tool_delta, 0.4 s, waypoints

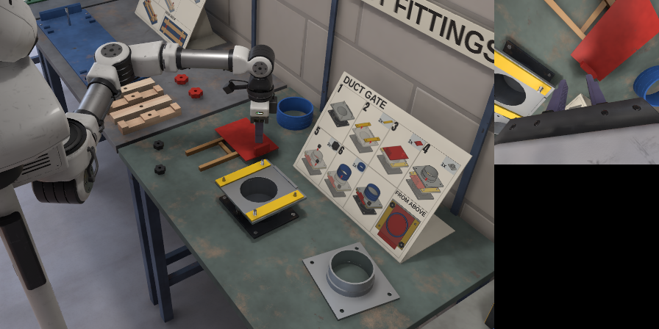R 38 921 1213, 0 100 -1, 4 1 100, 36. Base. Camera 1030, 0 65 76, 100 -1 0

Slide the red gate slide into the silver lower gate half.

R492528525499499432500 B500500500
